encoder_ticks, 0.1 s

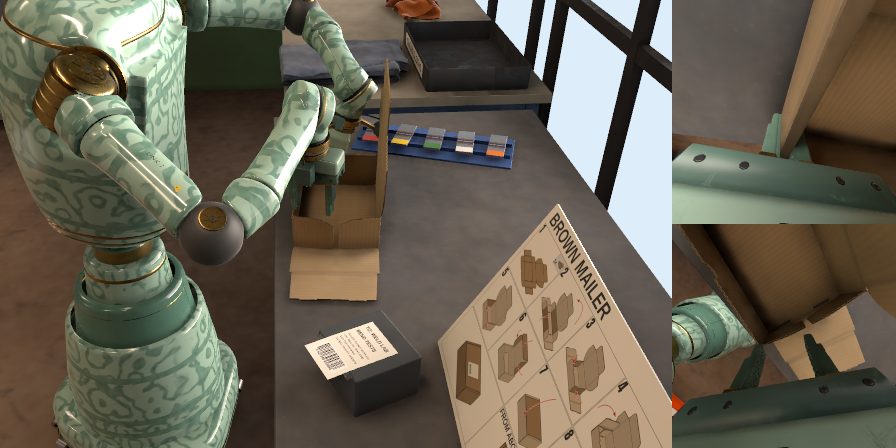R joints 67 35 -60 117 118 -128 42, 432 -122 107, 0 14 -99, 97 -24 -3, 55. L joints 90 31 -101 96 128 -100 96, 425 134 30, -33 -1 -94, 4 -100 0, 9. Torso joints 279. Base. Camera 555 -1218 794, -6 83 -55, 100 7 0
2814,2449,1367,3380,3393,590,2525,55,3072,2405,904,3140,3510,910,3144,9,279,0,0,2048

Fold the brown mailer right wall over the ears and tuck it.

2763,2561,1424,3385,3388,660,2619,27,3069,2402,903,3135,3511,909,3141,0,280,0,0,2048
